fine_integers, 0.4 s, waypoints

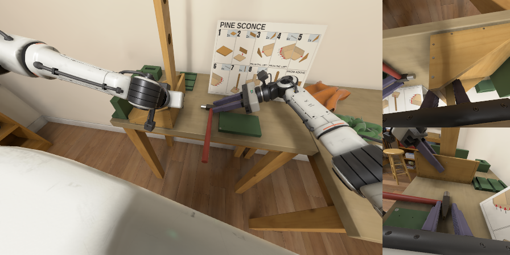R 578 67 18, -14 85 -50, 99 17 0, 31. L 510 234 54, 71 12 -70, -17 99 0, 29. Base. Head 20 52. Camera 140 24 413, 58 21 -79, 34 -94 0
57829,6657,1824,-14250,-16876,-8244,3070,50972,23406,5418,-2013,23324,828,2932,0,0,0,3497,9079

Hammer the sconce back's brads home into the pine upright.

57844,6794,1684,-14262,-16894,-8235,0,50941,24110,4736,-2030,23420,837,23,1,14,5,3478,9075
